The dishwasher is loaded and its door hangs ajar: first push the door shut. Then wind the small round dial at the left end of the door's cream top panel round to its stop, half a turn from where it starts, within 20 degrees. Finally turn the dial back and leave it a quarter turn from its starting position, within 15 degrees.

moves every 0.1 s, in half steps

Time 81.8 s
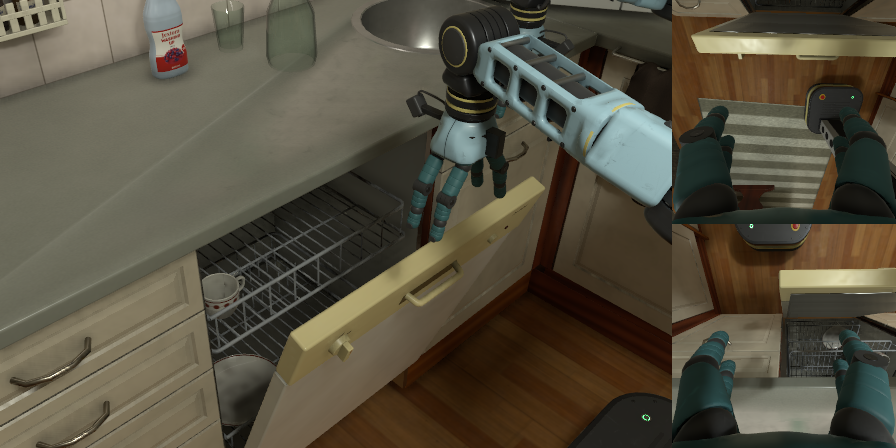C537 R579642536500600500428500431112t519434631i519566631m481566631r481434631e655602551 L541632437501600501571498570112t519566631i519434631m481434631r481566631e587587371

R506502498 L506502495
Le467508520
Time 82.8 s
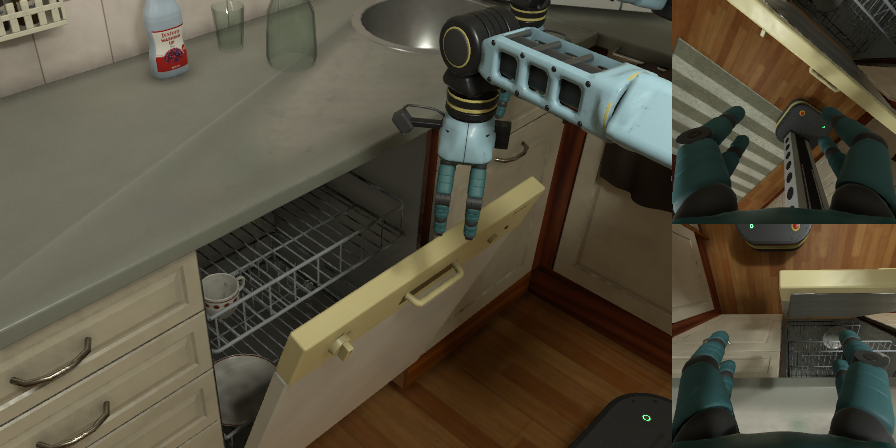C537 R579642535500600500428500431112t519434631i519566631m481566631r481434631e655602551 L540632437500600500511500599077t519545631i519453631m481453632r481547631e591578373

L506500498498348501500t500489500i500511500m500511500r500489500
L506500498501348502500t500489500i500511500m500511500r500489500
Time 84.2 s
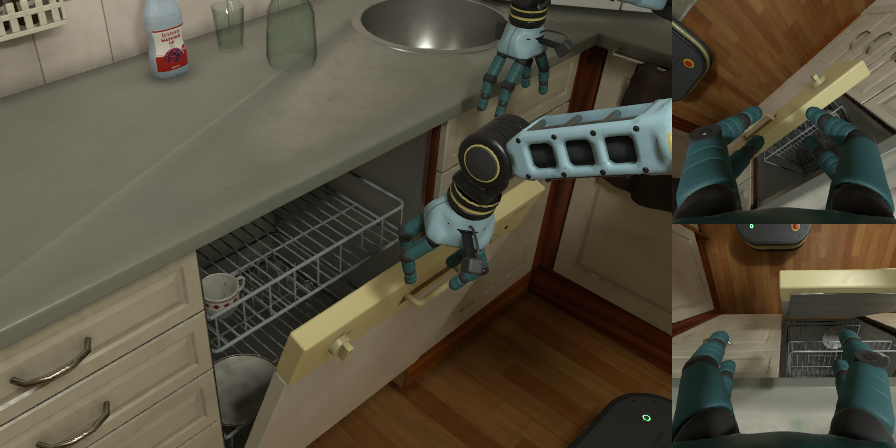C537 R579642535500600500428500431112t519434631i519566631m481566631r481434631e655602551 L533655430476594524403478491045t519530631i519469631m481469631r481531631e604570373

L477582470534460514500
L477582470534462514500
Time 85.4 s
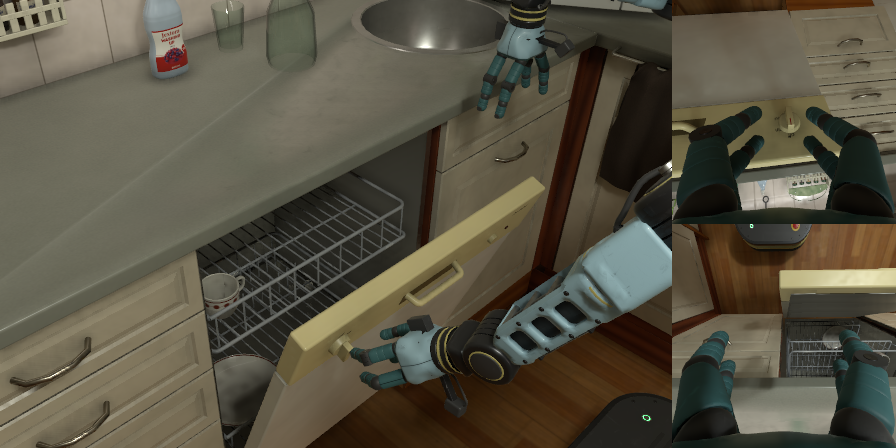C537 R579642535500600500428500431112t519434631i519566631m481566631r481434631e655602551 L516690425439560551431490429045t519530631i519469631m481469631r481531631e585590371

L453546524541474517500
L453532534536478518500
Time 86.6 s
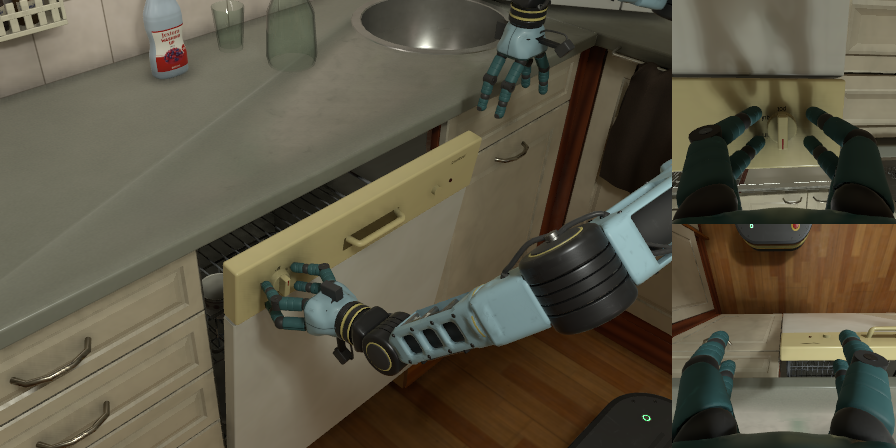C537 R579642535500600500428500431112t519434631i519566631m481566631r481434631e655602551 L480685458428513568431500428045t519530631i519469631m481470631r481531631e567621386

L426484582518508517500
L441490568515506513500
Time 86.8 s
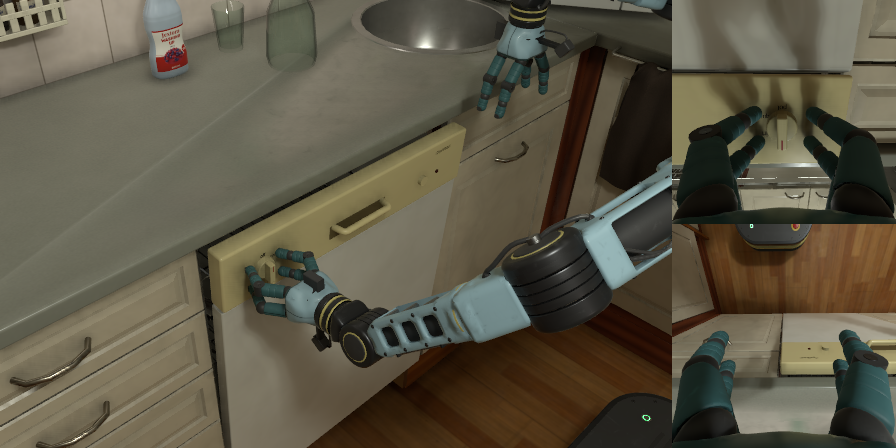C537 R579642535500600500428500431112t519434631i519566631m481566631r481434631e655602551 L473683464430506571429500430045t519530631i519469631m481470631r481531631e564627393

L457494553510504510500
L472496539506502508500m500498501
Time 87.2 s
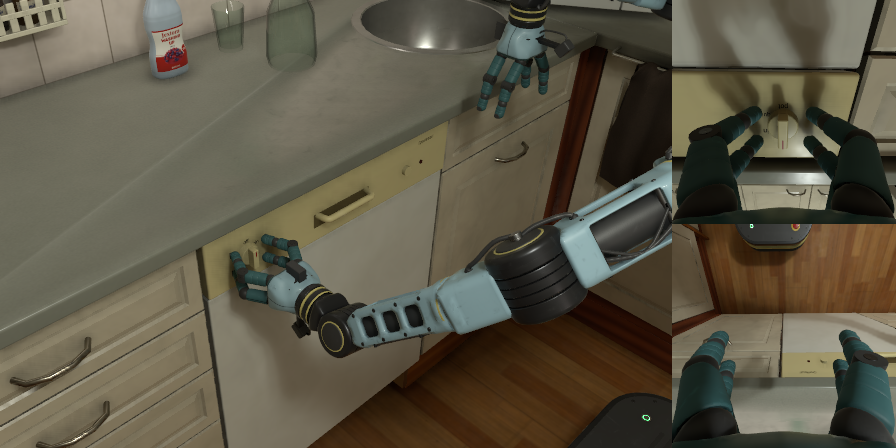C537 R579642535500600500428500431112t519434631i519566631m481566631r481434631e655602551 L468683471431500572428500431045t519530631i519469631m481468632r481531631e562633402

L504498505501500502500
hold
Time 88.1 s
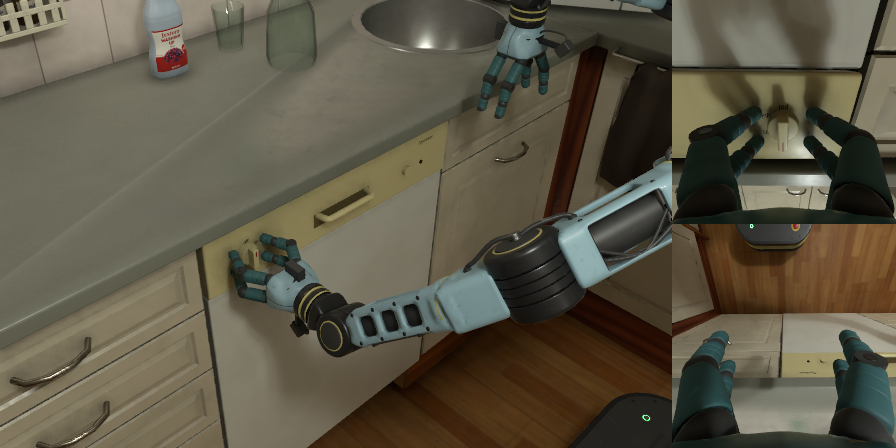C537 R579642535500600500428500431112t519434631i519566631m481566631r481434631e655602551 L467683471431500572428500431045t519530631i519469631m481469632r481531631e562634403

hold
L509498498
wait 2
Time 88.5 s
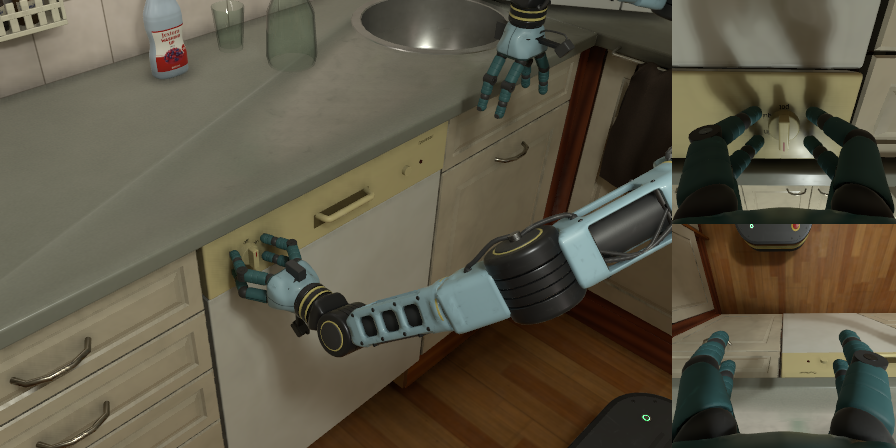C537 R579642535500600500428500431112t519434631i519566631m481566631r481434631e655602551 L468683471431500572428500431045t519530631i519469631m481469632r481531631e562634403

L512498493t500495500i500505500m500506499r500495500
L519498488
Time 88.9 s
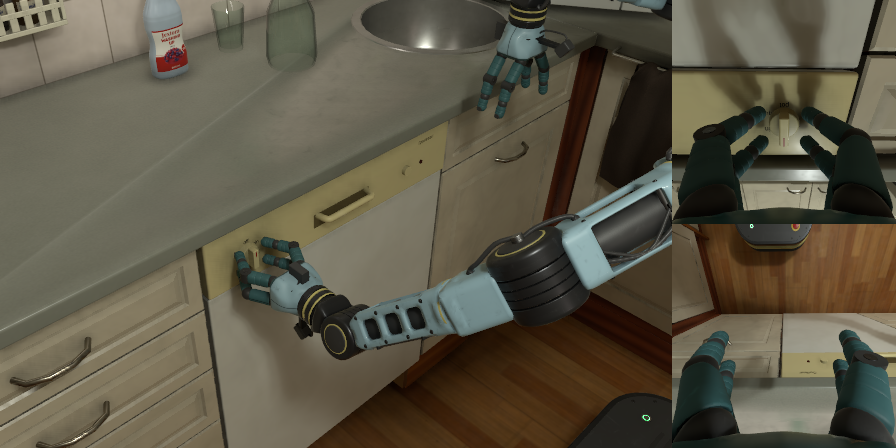C537 R579642535500600500428500431112t519434631i519566631m481566631r481434631e655602551 L469683470431500572428500431036t519525631i519474631m481475631r481526631e562633401

Lt500495500i500505500m500505500r500495500
Lt500495500i500505500m500505500r500495500
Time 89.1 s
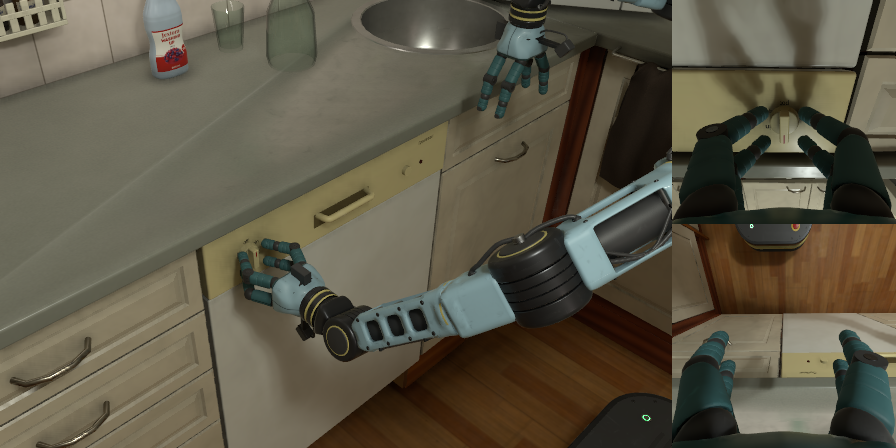C537 R579642535500600500428500431112t519434631i519566631m481566631r481434631e655602551 L470683469431500572428500431031t519523631i519476631m481477631r481524631e562633400

L509498498t500495500i500505500m500505500r500495500
Lt500495500i500505500m500505500r500495500
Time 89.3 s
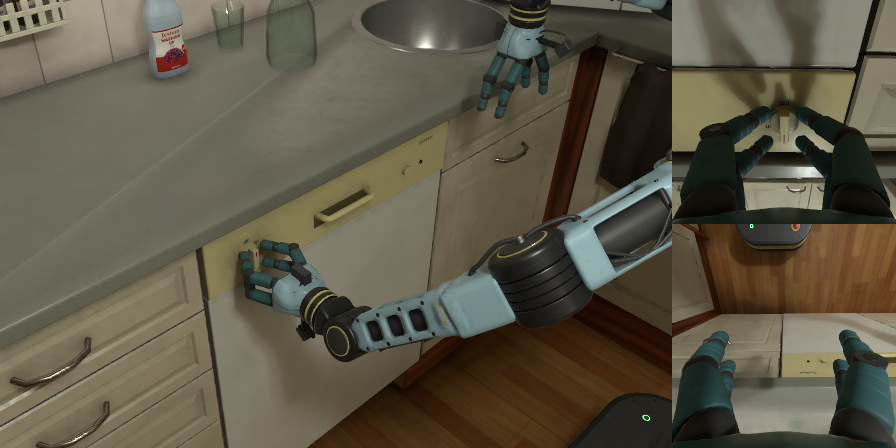C537 R579642535500600500428500431112t519434631i519566631m481566631r481434631e655602551 L470683469431500572428500431023t519519631i519480631m481481631r481521631e562633400

Lt500495500i500505500m500505500r500495500
Lt500495500i500505500m500505500r500495500
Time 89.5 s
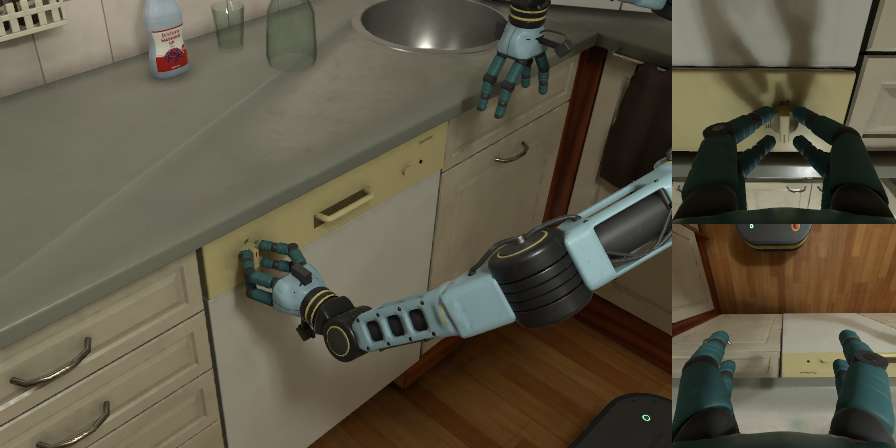C537 R579642535500600500428500431112t519434631i519566631m481566631r481434631e655602551 L470683469431500572428500431018t519516631i519482631m481483631r481518631e562633400

Lt500495500i500505500m500505500r500495500
Lt500495500i500505500m500505500r500495500
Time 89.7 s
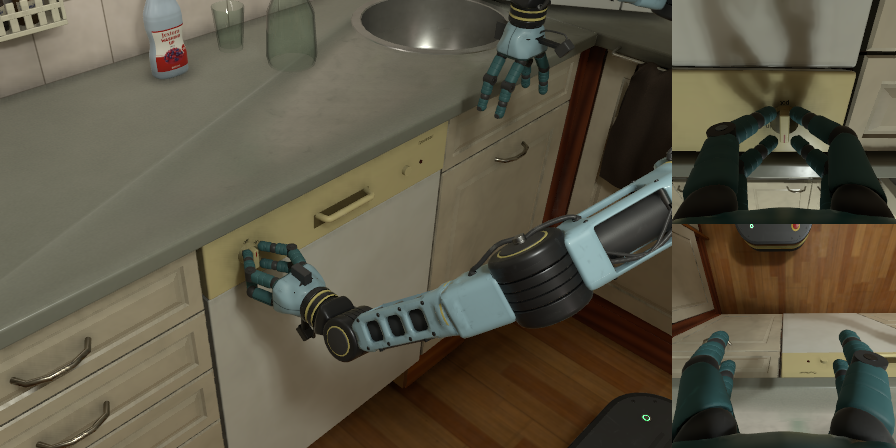C537 R579642535500600500428500431112t519434631i519566631m481566631r481434631e655602551 L470683469431500572428500431012t519513631i519485631m481486631r481515631e562633400

Lt500495500i500505500m500505500r500495500
Lt500500499i500505500m500505500r500495500
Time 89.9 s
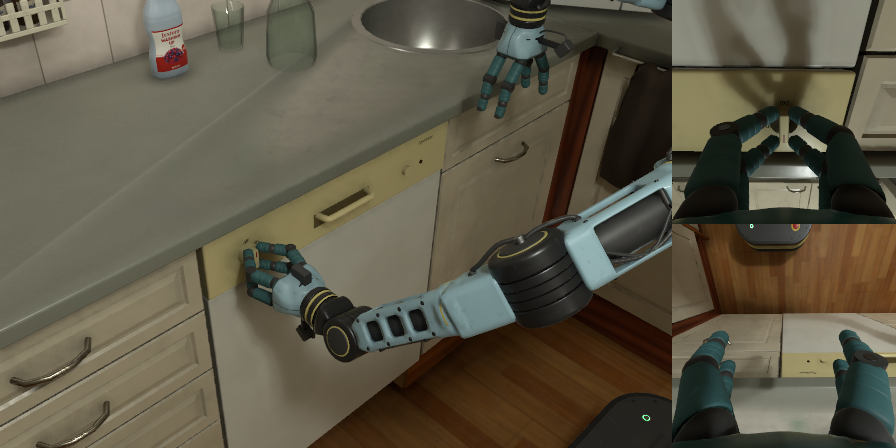C537 R579642535500600500428500431112t519434631i519566631m481566631r481434631e655602551 L470683469431500572428500431008t519512632i519488631m481488631r481513631e562633400

Li500505500m500500499r500495500
Lt500495498i500505498m500505498r500495498
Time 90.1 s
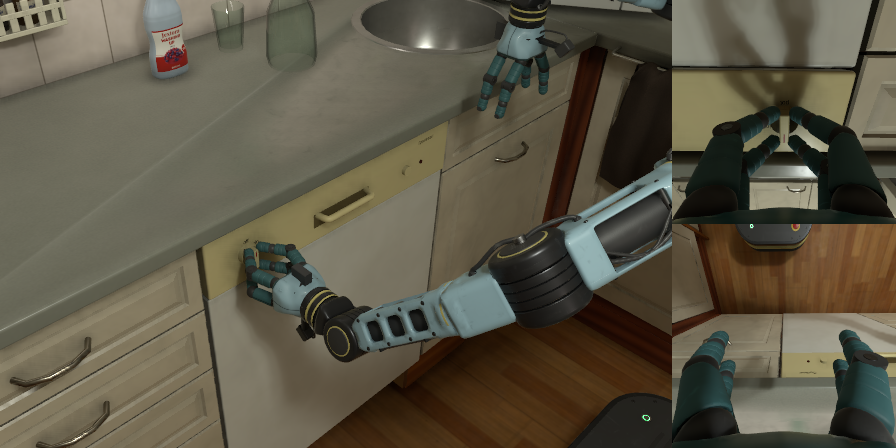C537 R579642535500600500428500431112t519434631i519566631m481566631r481434631e655602551 L470683469431500572428500431008t519513631i519489632m481488631r481512632e562632400

L507498500t500489496i500511494m500512494r500488494
Lt500485494i500517491m500520491r500481490
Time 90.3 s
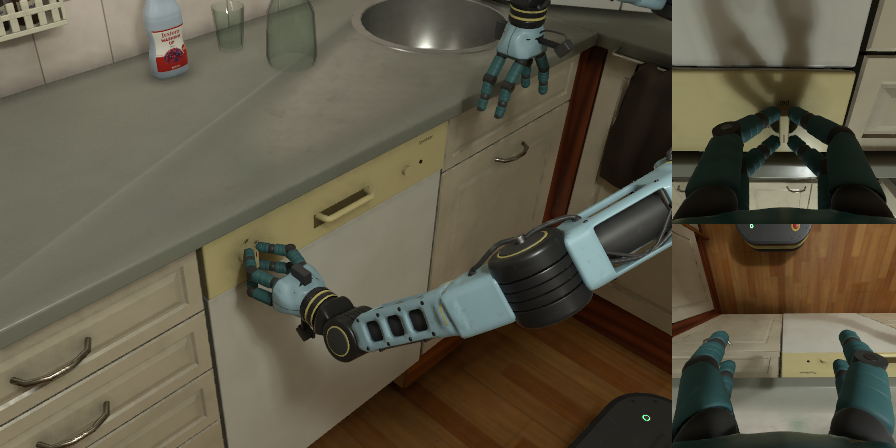C537 R579642535500600500428500431112t519434631i519566631m481566631r481434631e655602551 L470683469431500572428500431006t519511631i519489631m481489631r481511631e562633400

Lt500486494i500519490m500520490r500481490
L509498498498500501500m500519491
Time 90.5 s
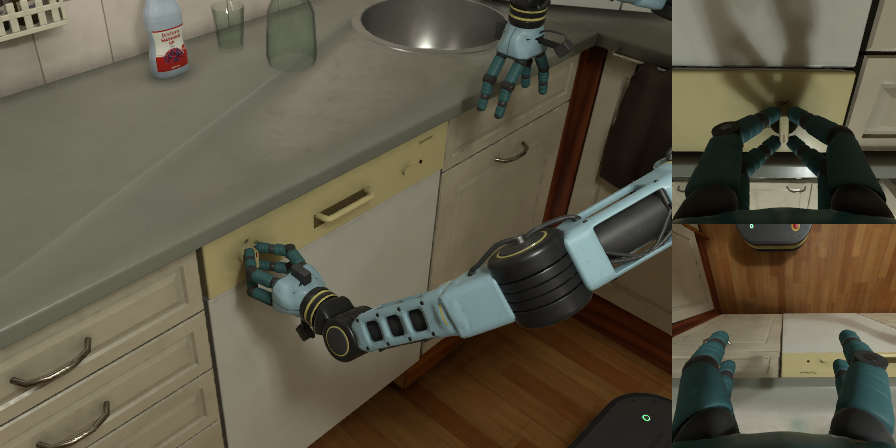C537 R579642535500600500428500431112t519434631i519566631m481566631r481434631e655602551 L470683469431500572428500431005t519511631i519489631m481489631r481511631e562632400

L509498498487500513500
L509498498472500529500
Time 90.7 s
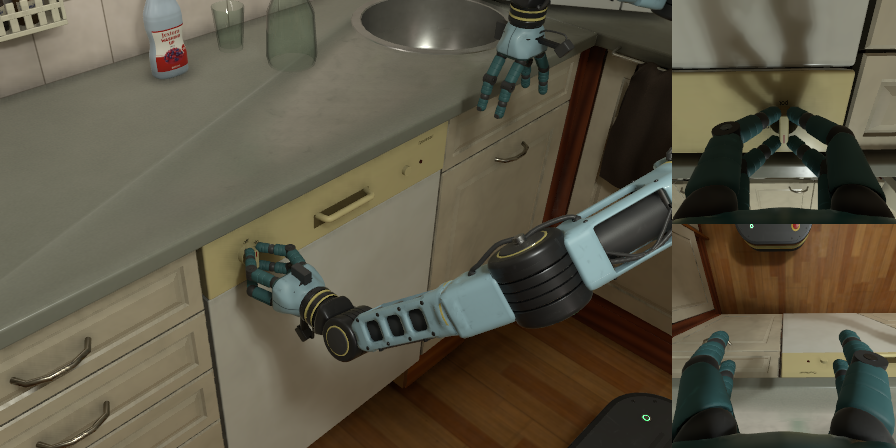C537 R579642535500600500428500431112t519434631i519566631m481566631r481434631e655602551 L470683469431500572428498431005t519510630i519489631m481490631r481511631e562632400

L509498498453500551500
L509498498435500570500
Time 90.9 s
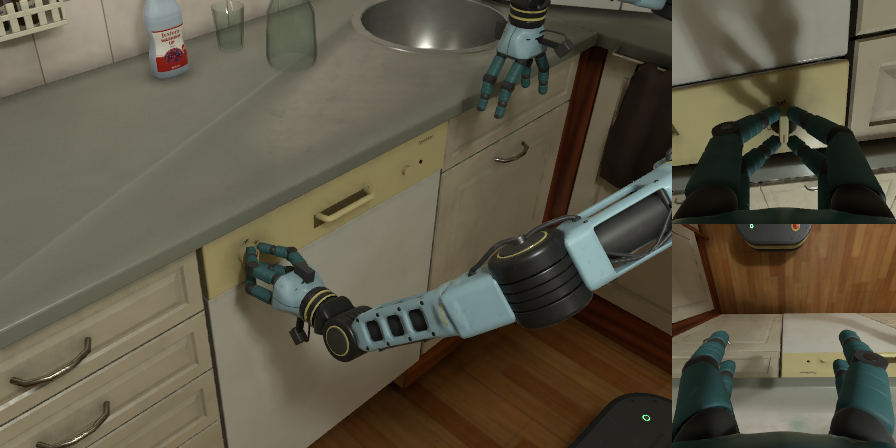C537 R579642535500600500428500431112t519434631i519566631m481566631r481434631e655602551 L470683469431500572430477433005t519510631i519489631m481490631r481511631e563633400

L509498498419500585500
L509498498407498596500
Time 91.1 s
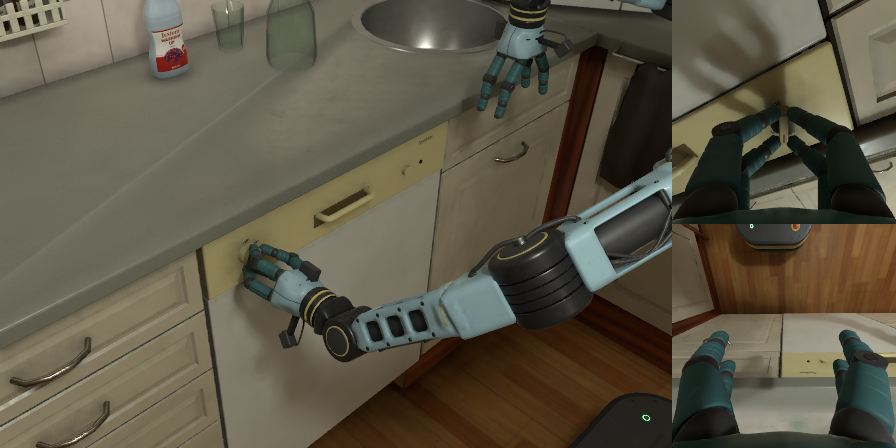C537 R579642535500600500428500431112t519434631i519566631m481566631r481434631e655602551 L470683469431500572438448441005t519510630i519489631m481490631r481511631e563633400

L509498498401498604500e492514526
L509498498400500607500
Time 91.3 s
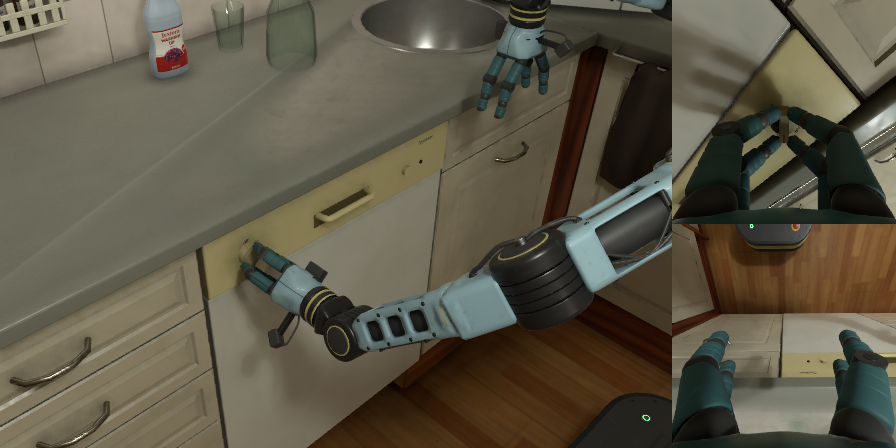C537 R579642535500600500428500431112t519434631i519566631m481566631r481434631e655602551 L470683469431500572458419459005t519510631i519489631m481490631r481511631e563633400

L509498498399500608500
L509498498399500608500
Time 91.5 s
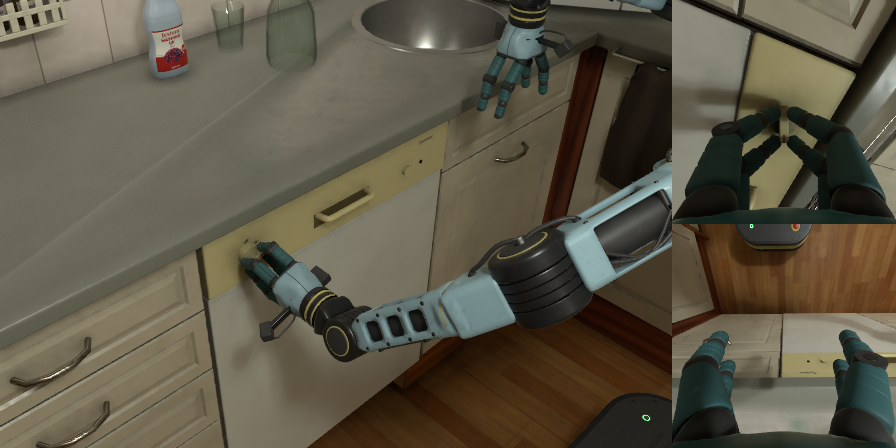C537 R579642535500600500428500431112t519434631i519566631m481566631r481434631e655602551 L470683469431500572484403484005t519510630i519489631m481490631r481511631e562633400

L509498498397500606500
L509498498397498606500
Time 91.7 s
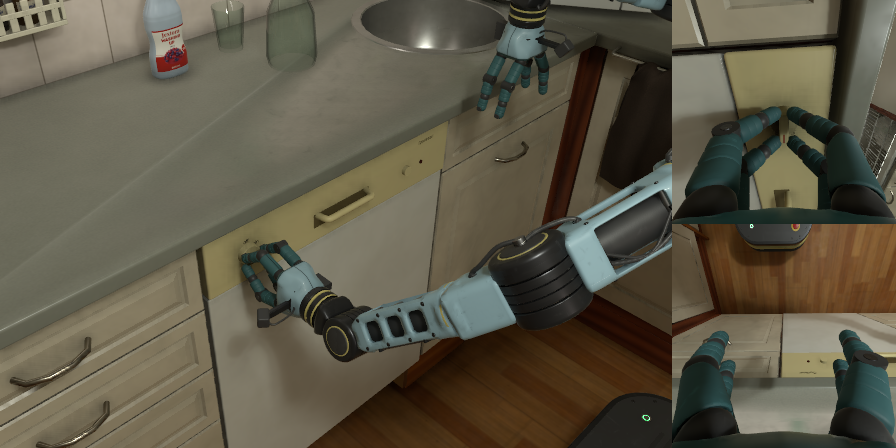C537 R579642535500600500428500431112t519434631i519566631m481566631r481434631e655602551 L470683469431500572512401511005t519510630i519489631m481490631r481511631e563633400

L509498498399498608500
L509498498400500607500
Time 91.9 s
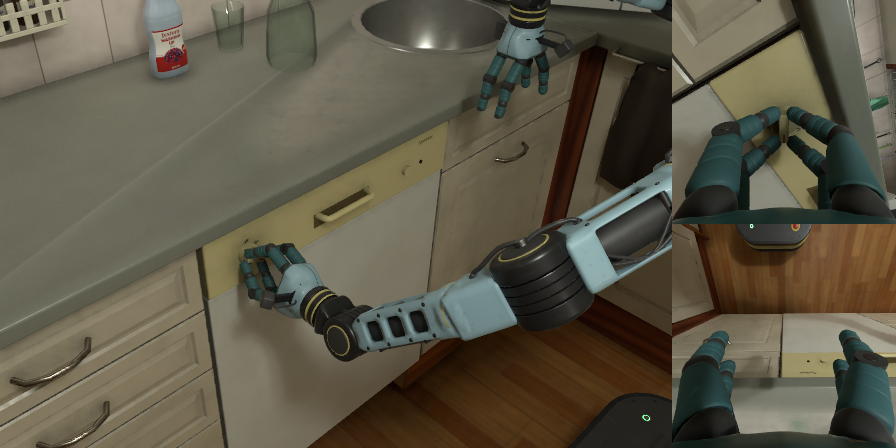C537 R579642535500600500428500431112t519434631i519566631m481566631r481434631e655602551 L470683469431500572533411531005t519510630i519489631m481490631r481511631e563633399

L509498498404500601500
L509498498409500595500
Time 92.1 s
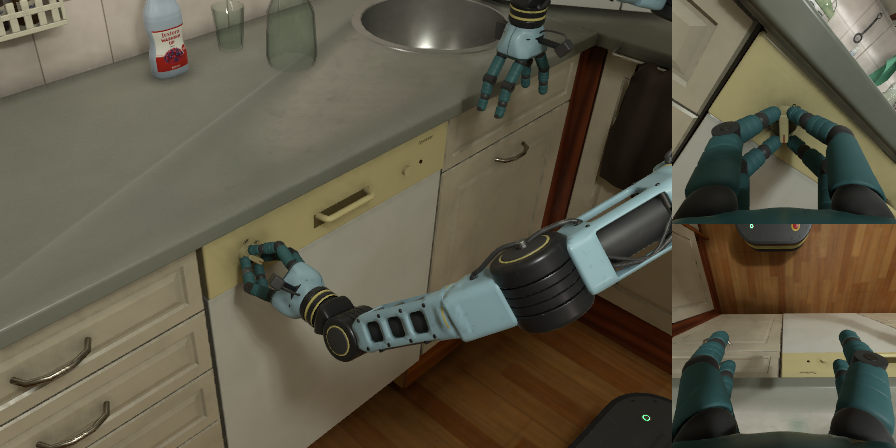C537 R579642535500600500428500431112t519434631i519566631m481566631r481434631e655602551 L470683469431500572559442556005t519510630i519489631m481490631r481511631e563633399

L509498498420500584500
L509498498432500572500
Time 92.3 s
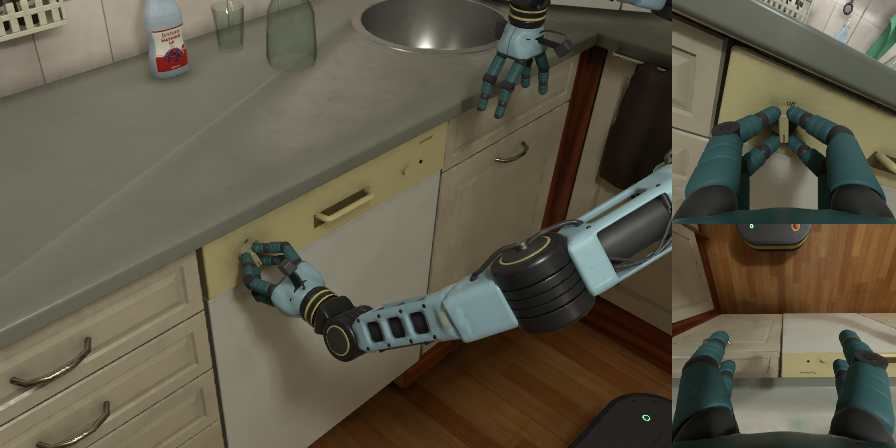C537 R579642535500600500428500431112t519434631i519566631m481566631r481434631e655602551 L470683469431500572569470566005t519510630i519489631m481490631r481511631e563634399

L509498498447500556500
L509498498462500542500
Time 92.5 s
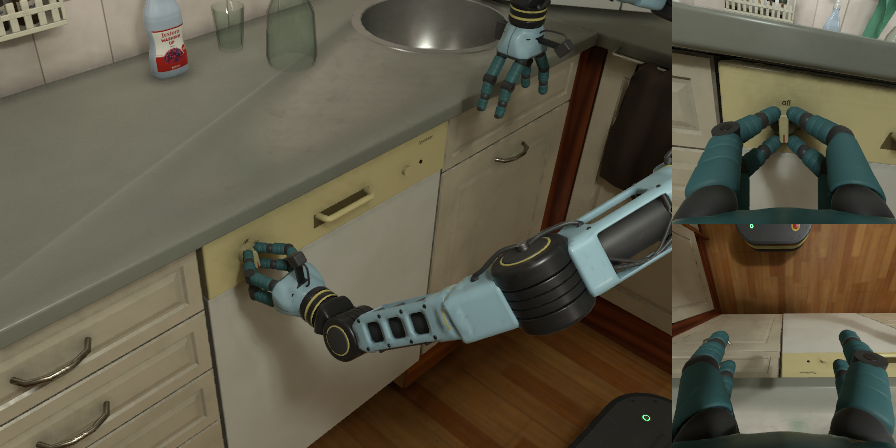C537 R579642535500600500428500431112t519434631i519566631m481566631r481434631e655602551 L470683469431500572572490569005t519510630i519489631m481490631r481511631e563634399

L509498498477500525500t500488495
L509498498490500510500
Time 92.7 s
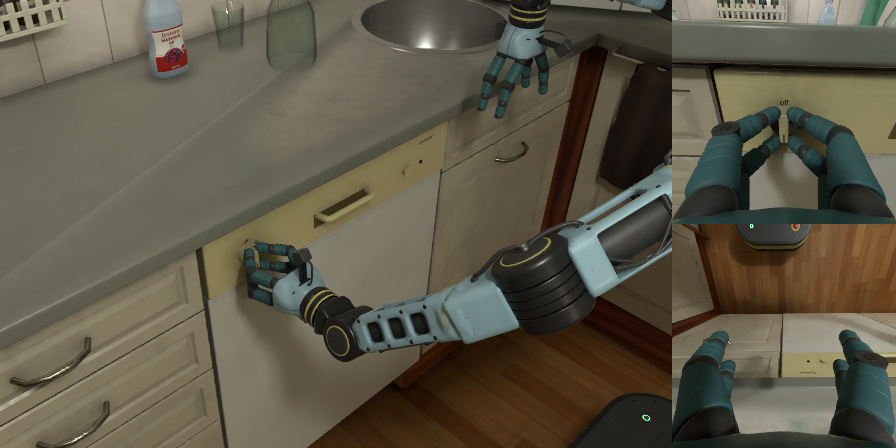C537 R579642535500600500428500431112t519434631i519566631m481566631r481434631e655602551 L470683469431500572572500569005t519510630i519489631m481490631r481511631e563634399

L509498498508500491500
L509498498527500472500
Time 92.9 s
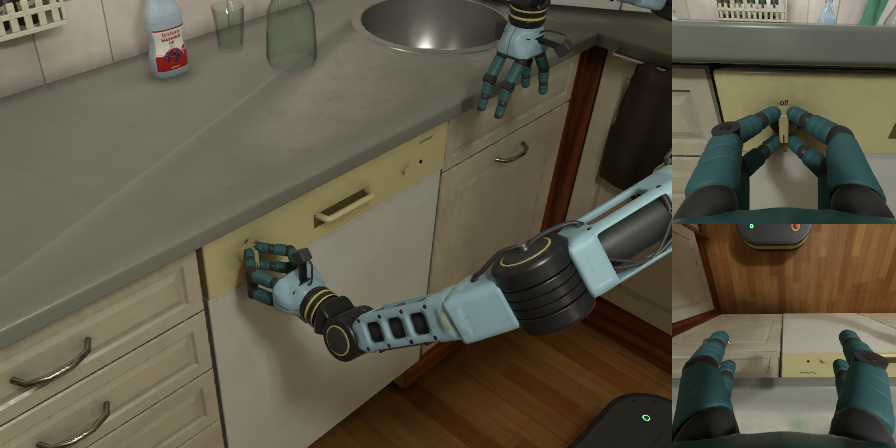C537 R579642535500600500428500431112t519434631i519566631m481566631r481434631e655602551 L470683469431500572572496569005t519510631i519489631m481489631r481511631e563634399

L509498498550500450500
L509498498569500429500
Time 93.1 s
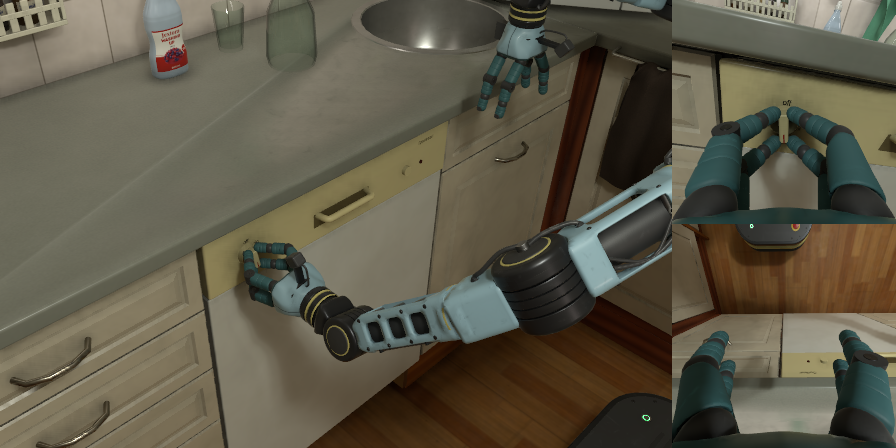C537 R579642535500600500428500431112t519434631i519566631m481566631r481434631e655602551 L470683469431500572570478567005t519510631i519489631m481490631r481511631e563634399

L509498498586500412500
L509498498596500401500
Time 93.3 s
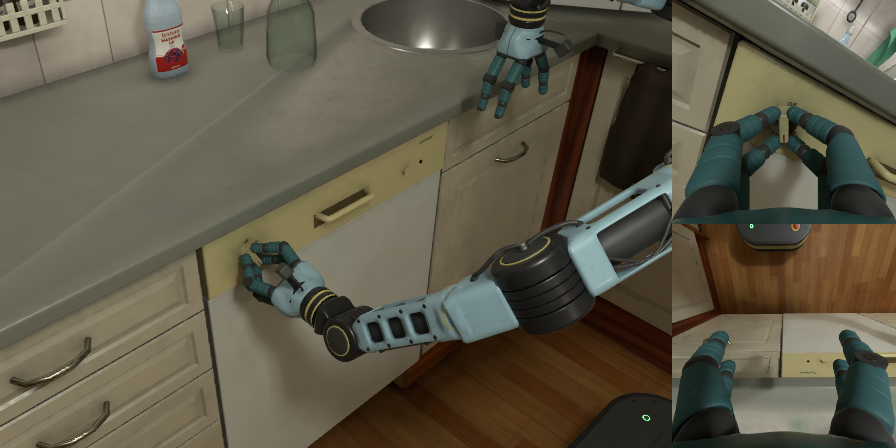C537 R579642535500600500428500431112t519434631i519566631m481566631r481434631e655602551 L470683469431500572561447558005t519510631i519489631m481490631r481511631e563634399

L509498498596500399500
L509498498594500403500
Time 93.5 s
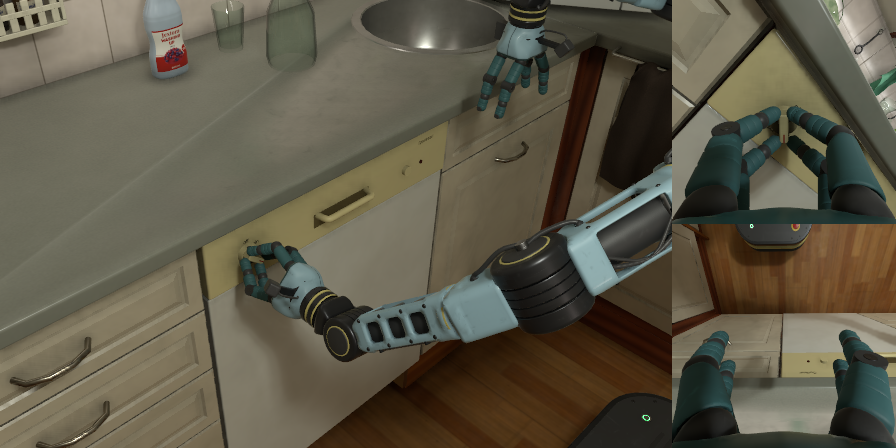C537 R579642535500600500428500431112t519434631i519566631m481566631r481434631e655602551 L470683469431500572543419541005t519510631i519489631m481490631r481511631e563634399

L509498498583500414500
L509498498571500425500
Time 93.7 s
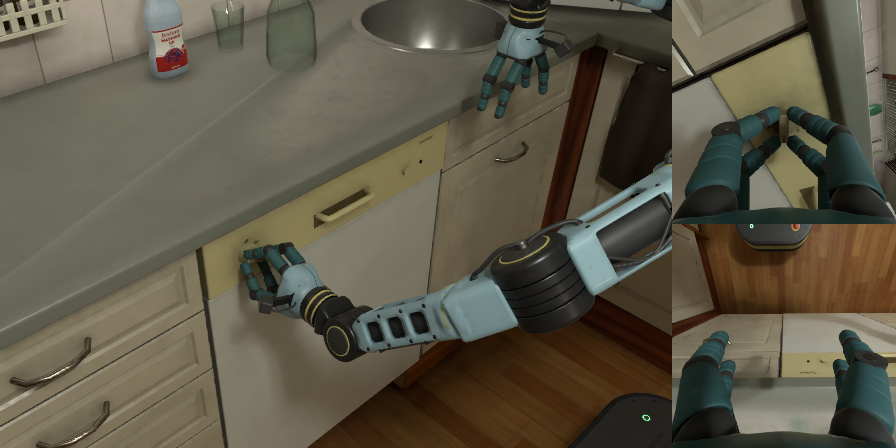C537 R579642535500600500428500431112t519434631i519566631m481566631r481434631e655602551 L470683469431500572522405521005t519510631i519489631m481490631r481511631e563634399

L509498498555500443500
L509498498541500458500
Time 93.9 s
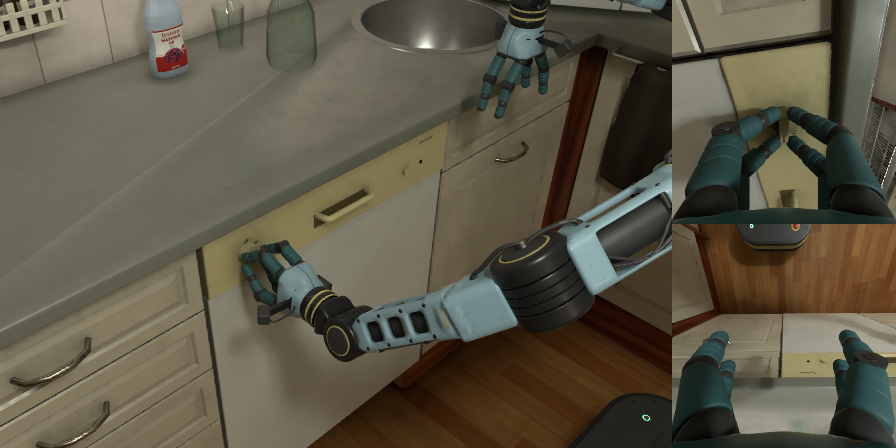C537 R579642535500600500428500431112t519434631i519566631m481566631r481434631e655602551 L470683469431500572507400506005t519510631i519489631m481490631r481511631e563633399

L509498498525500473500
hold
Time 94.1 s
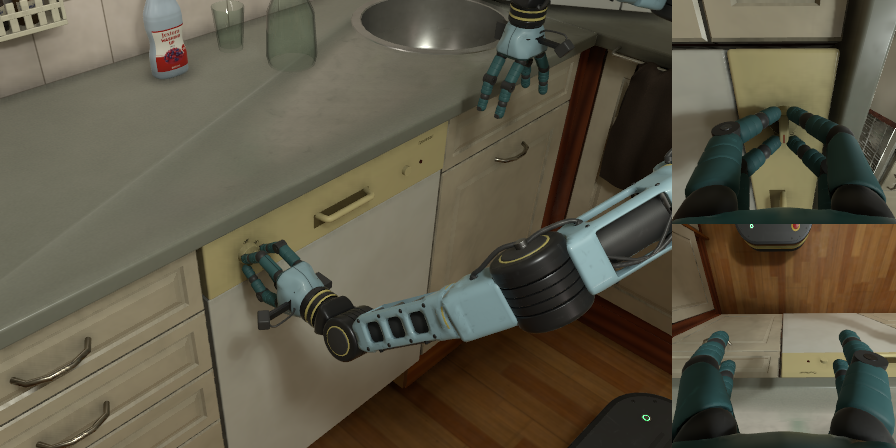C537 R579642535500600500428500431112t519434631i519566631m481566631r481434631e655602551 L470683469431500572500400500005t519510631i519489631m481490631r481511631e563633399

hold
hold
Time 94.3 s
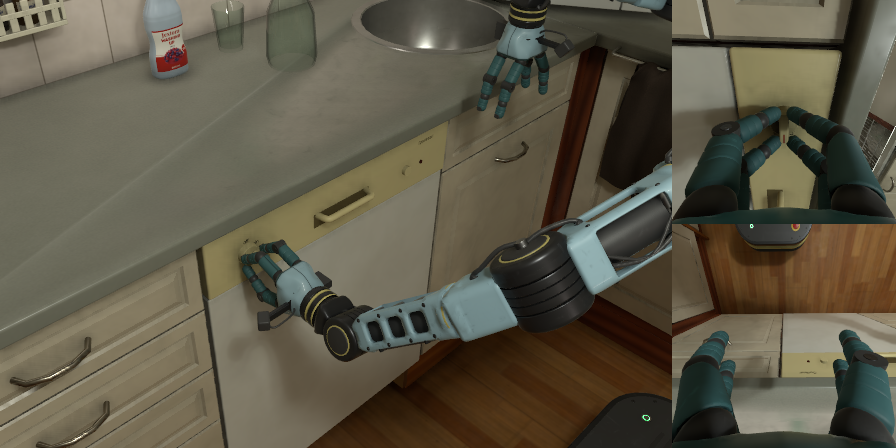C537 R579642535500600500428500431112t519434631i519566631m481566631r481434631e655602551 L470683469431500572499400499005t519510631i519489631m481490631r481511631e563633399

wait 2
Lt500494498i500510496m500510496r500490496
Lt500501500i500501500m500501500r500501500
Lt500502500i500498500m500498500r500502500
Lt500504500i500496500m500496500r500504500
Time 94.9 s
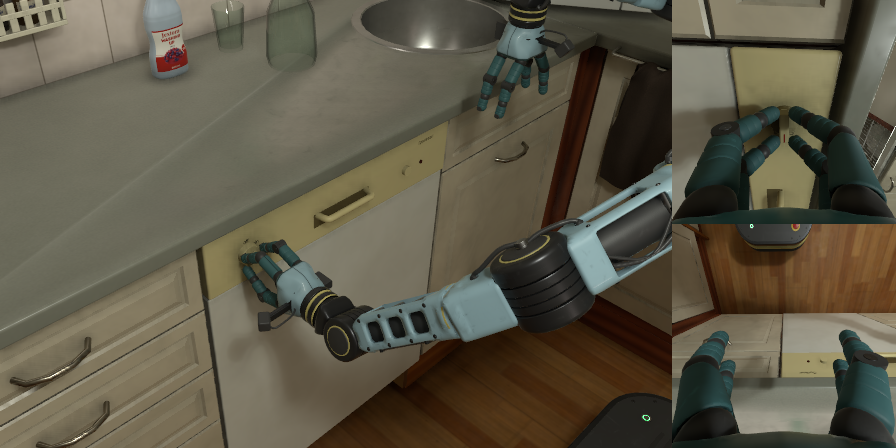C537 R579642535500600500428500431112t519434631i519566631m481566631r481434631e655602551 L470683469431500572498400498010t519513631i519487631m481488631r481513631e563633399

Lt500509500i500490500m500490500r500509500
Lt500509500
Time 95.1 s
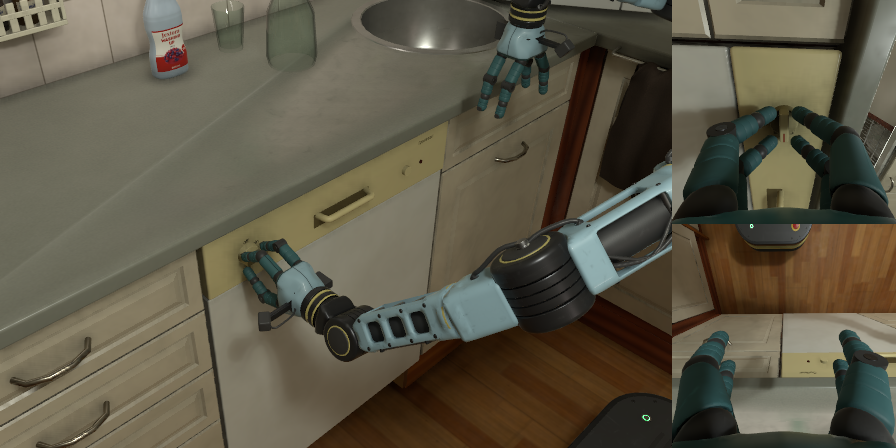C537 R579642535500600500428500431112t519434631i519566631m481566631r481434631e655602551 L470683469431500572498400498019t519518631i519482631m481483631r481517631e563633399

Lt500506500i500494500r500506500
hold
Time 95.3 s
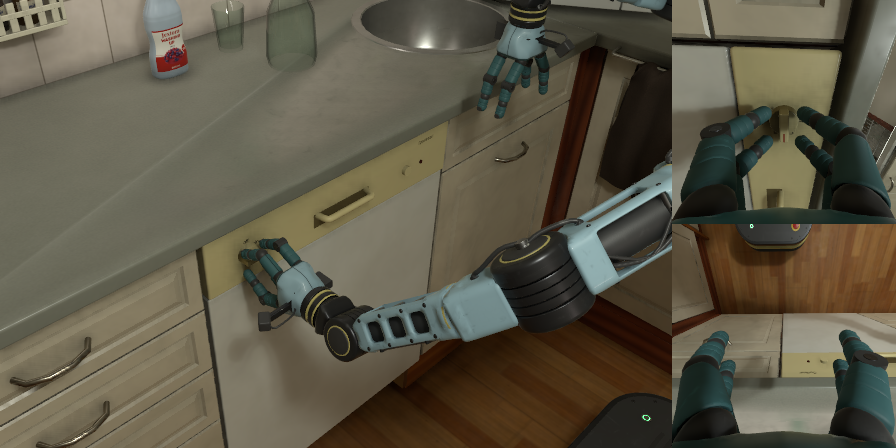C537 R579642535500600500428500431112t519434631i519566631m481566631r481434631e655602551 L470683469431500572498400498027t519521631i519479631m481479631r481521631e563633399

Lm500499500
hold
L512498496
L519498488
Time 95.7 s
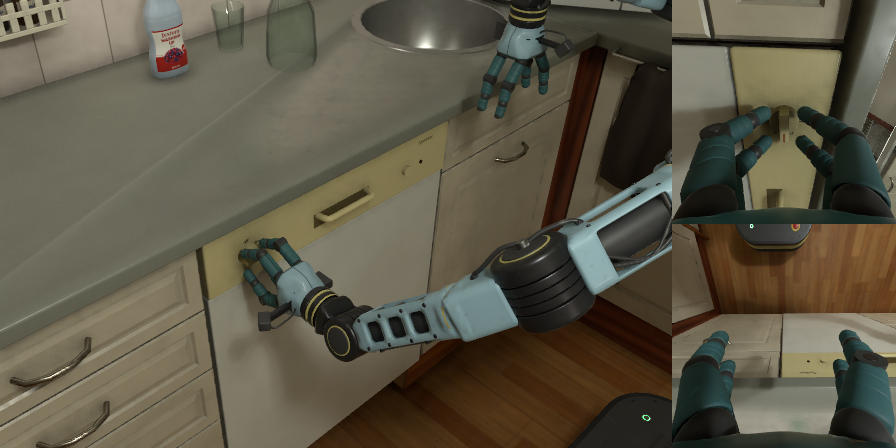C537 R579642535500600500428500431112t519434631i519566631m481566631r481434631e655602551 L470683469431500572498400498027t519521631i519479631m481479631r481521631e563633399

L532498473
L546500455
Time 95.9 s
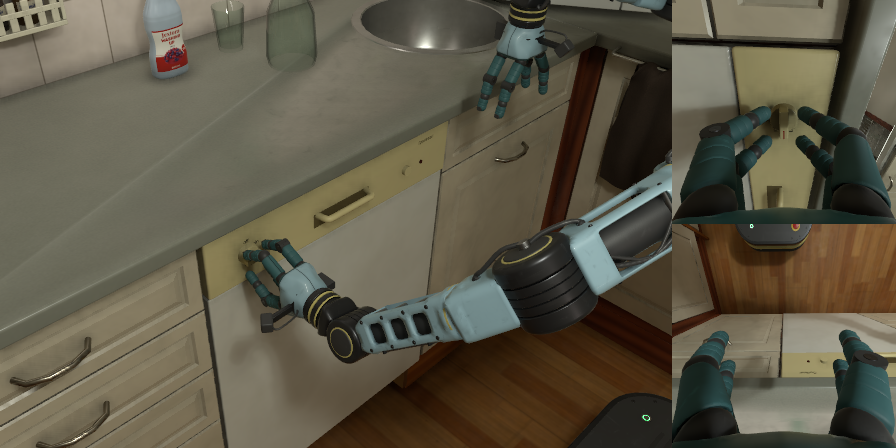C537 R579642535500600500428500431112t519434631i519566631m481566631r481434631e655602551 L472683468431500572498400498027t519521631i519479631m481479631r481521631e564632397

L563500437
L579500422
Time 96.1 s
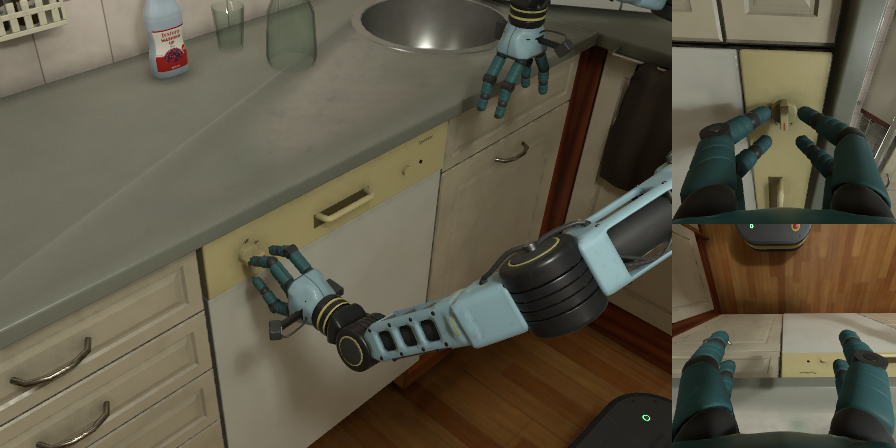C537 R579642535500600500428500431112t519434631i519566631m481566631r481434631e655602551 L474683465431500572498400499027t519522631i519479631m481479631r481522631e565630393

L584500416
L582500420
